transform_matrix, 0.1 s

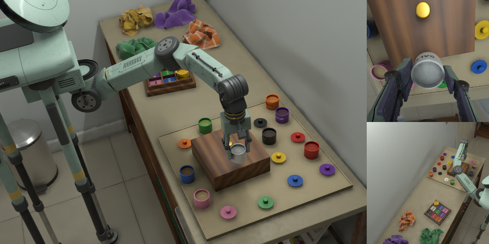R 628 -463 167, 1 -1 -100, 99 -14 1, 50. Base. Camera 219 -1525 1290, 17 74 -65, 94 -32 -12
matrix: 0.140 0.990 0.010 0.628 0.990 -0.140 -0.008 -0.463 -0.007 0.011 -1.000 0.167; gripper: 0.050
base: 0.000 0.000 0.000

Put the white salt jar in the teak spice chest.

matrix: 0.202 0.979 0.001 0.630 0.979 -0.202 0.002 -0.407 0.002 0.001 -1.000 0.172; gripper: 0.041
